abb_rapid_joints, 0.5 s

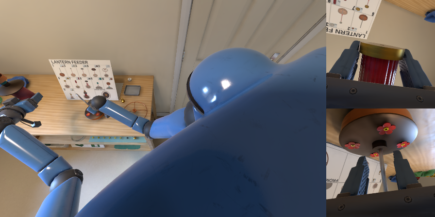R joints -19 24 86 0 -67 0, 689 -2 936, 64 23 -73, -33 94 0, 42. L joints 4 36 87 28 -61 -25, 800 174 1128, 86 -36 -38, 38 92 0, 65. Torso joints 674. Base. Camera 77 -49 1584, 34 -37 -86, -73 -68 0
T_ROB_R: MoveAbsJ [-19.4,24.1,86.5,0.0,-67.4,-0.1], vmax, fine, tool0;
T_ROB_R: g_MoveTo 42.1;
T_ROB_L: MoveAbsJ [4.1,36.3,87.2,28.3,-61.2,-25.1], vmax, fine, tool0;
T_ROB_L: g_MoveTo 64.9;
Set_torso [674.3];
Set_base [0.0,0.0,0.0];

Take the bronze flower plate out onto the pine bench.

T_ROB_R: MoveAbsJ [-19.4,27.4,76.4,0.0,-60.5,-0.1], vmax, fine, tool0;
T_ROB_L: MoveAbsJ [4.1,36.2,87.6,28.3,-61.2,-25.1], vmax, fine, tool0;
T_ROB_L: g_MoveTo 54.0;
Set_base [0.1,0.1,0.0];
